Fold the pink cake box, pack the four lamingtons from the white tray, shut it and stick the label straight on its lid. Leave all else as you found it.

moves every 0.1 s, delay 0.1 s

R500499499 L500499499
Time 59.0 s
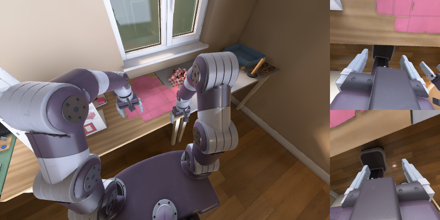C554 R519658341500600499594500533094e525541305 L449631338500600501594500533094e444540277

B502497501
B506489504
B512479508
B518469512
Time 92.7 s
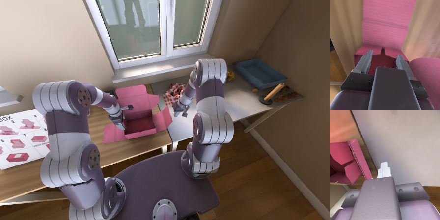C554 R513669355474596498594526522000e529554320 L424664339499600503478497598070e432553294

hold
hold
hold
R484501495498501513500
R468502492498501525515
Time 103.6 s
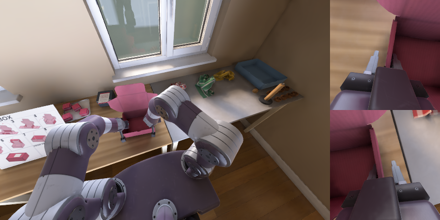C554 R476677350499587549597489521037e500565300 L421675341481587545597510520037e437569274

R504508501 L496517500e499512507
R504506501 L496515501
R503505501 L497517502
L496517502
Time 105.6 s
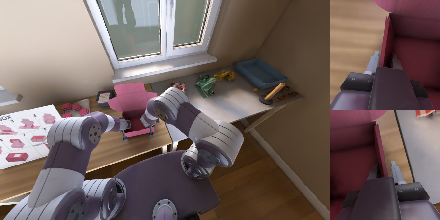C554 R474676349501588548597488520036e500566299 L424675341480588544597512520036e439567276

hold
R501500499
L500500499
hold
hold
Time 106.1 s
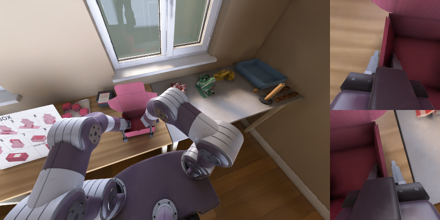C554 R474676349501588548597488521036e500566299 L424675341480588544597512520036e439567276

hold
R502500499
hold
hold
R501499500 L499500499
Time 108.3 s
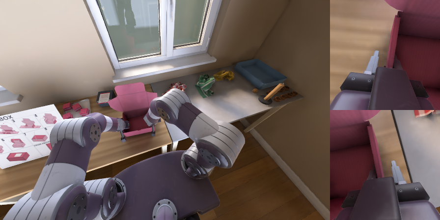C554 R476678352499588548597490521036e501568302 L421678343482588544598510520036e435571280

L496516504
R499501502500500500500 L499501502500500500500
hold
hold
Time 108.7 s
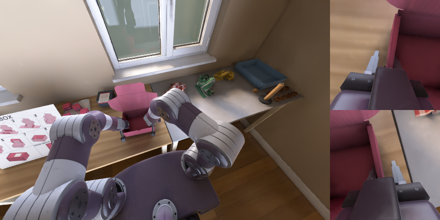C554 R476678352499588547597490521036e501567301 L421678341484590541598509519036e435568281

L499502502502500502500
hold
hold
R502500500501500498500 L498500501503500503500
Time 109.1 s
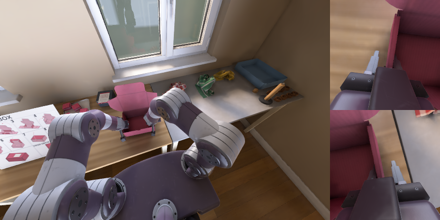C554 R476678352499588547597490521036e502567301 L421678341484590541598509519036e436568281

R504500499502500497500 L496498501505499505500
R504503500 L496501501
R504506500 L496505502
R504509501 L496509502
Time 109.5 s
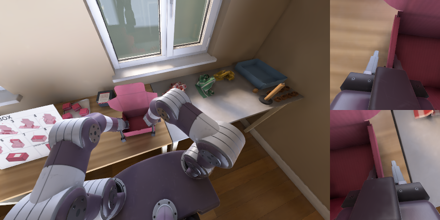C554 R476678352500587548597489521037e502567300 L421677342481588544597511520037e436570278

R503510501 L496512503e501514500
R503509501 L496514503502500503500e501516500
R503510501 L497516504
hold
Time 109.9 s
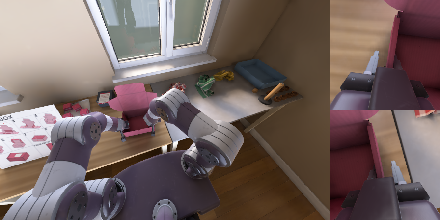C554 R476679353500588548597489521036e500568302 L420678343481588544597511520036e435571281

hold
L496515504
hold
hold
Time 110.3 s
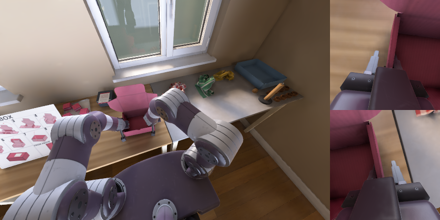C554 R476679353500588547597490521036e500568303 L420679343482588543597510520036e435570282

R499501502500500500500 L499501503500500500500
L497499507504501503500
L494498514
hold
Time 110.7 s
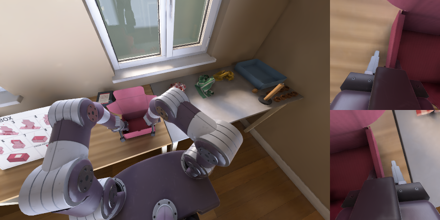C554 R475680351498589545597491521036e500568301 L422682336492596528597500525034e430564292

L487496537520512519500
hold
R501498499500500500500 L501499500500500500500
hold
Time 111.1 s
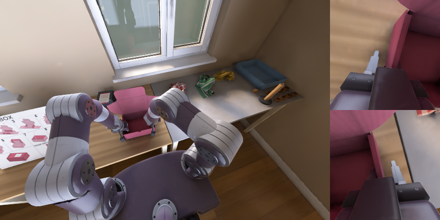C554 R476680352499589546597490521036e501568302 L423681335493596527596499527036e432563293

R500499500
hold
hold
hold
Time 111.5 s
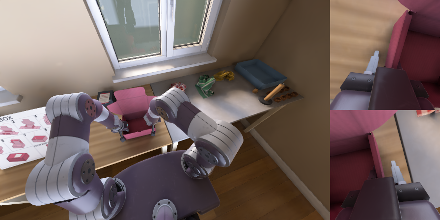C554 R476680351499589546597490521036e501568301 L423681335494596527596499527036e432562292

hold
hold
L500500499
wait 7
Le501501498
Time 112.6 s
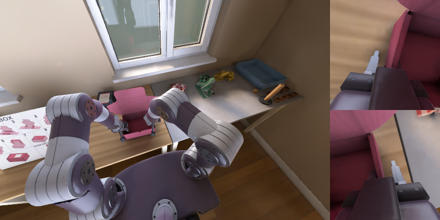C554 R476680352499589546597490521036e501568301 L423681335494596527596499527036e432563292

Le501503496
R500499499 L501499499e501501497
R499497498499500500500 L502497499498501500500e501499500
R499494496498499499500 L504494499496502500500
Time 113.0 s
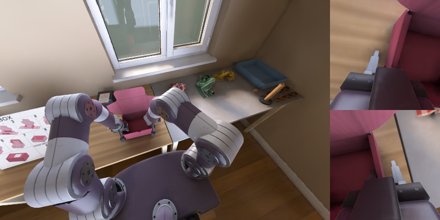C554 R476679351499589546597490521036e501567301 L423681335493596527596499527035e432562291

R499493496497499499500 L506492500495503500500
R499492496496499498500 L505491500494503501500
R501483496492500495500 L502482500493502501500
R503474494488502492500 L500471500491500501500
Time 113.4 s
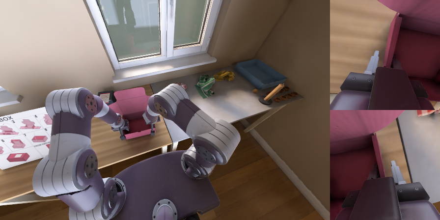C554 R475677350500591542597490523036e500564302 L424678335493598521597502524035e433559295

R504470494486503490500 L499466501491500500500
R505469493484503490504e500481505 L499464501492500499504
R505470493484502496500e511485501 L498464500494500498500e500492491
R505470493485502503500 L497465499496500498500
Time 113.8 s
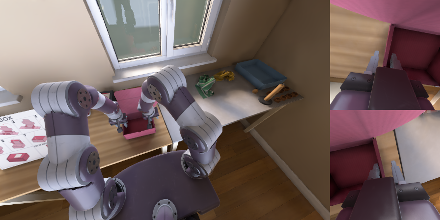C554 R477664348513596524596481522040e497552306 L424665335493599509597505523039e434551291

R504480496491501504500 L498477499498499499500
L499491499
hold
L499500500
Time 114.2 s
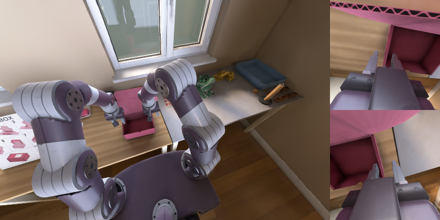C554 R477656347510599510596488524040e502547306 L423655335495600505597504524039e433547287

hold
hold
R521499508498494501500 L481499491502488501507
R541499517497488502500 L462498482504476502514
